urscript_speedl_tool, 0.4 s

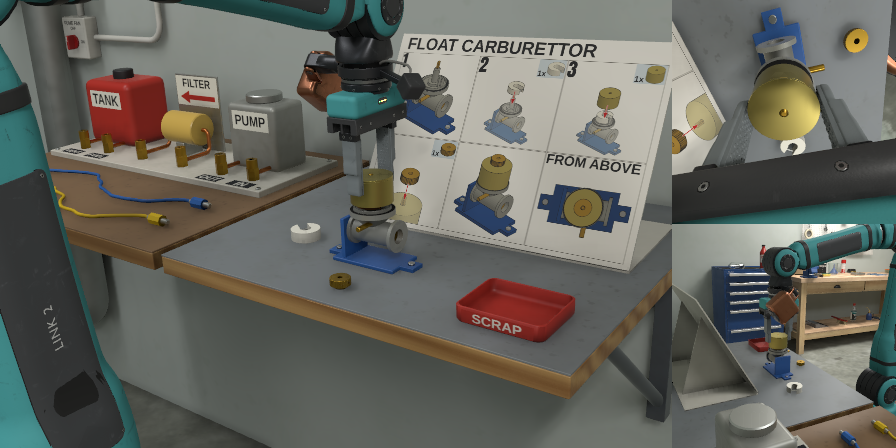R 28 316 1031, 0 100 0, -62 0 -78, 57. Camera 1231, -2 34 94, 100 6 0

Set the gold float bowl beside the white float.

speedl(in_tool([-0.051, 0.027, -0.109, 0.00, 0.00, 0.00]), a=5)
rq_move(134)
